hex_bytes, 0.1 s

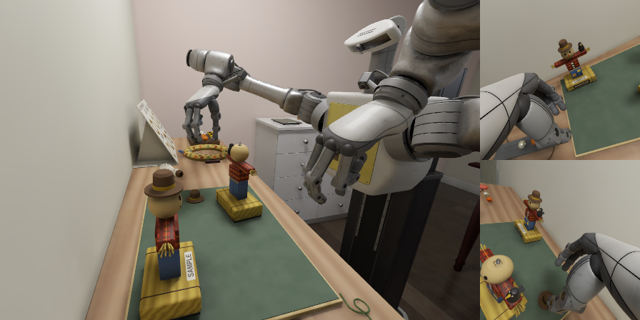R -90 144 642, 13 98 -12, -63 -1 -78, 55, tips 13 14 134, 26 86 136, 7 86 136, -11 44 71. L 149 155 333, -5 99 12, 90 0 44, 32, tips 15 -26 134, 26 -75 136, 7 -75 135, -11 -43 71. Base. Camera 1156, 1 31 95, 100 -3 0

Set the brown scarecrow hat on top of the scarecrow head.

7A58318F780E7A77E484B7FC7F18008008008008007F3800800800800800800800800800800B0E800800800800800800800800800800800800800800800
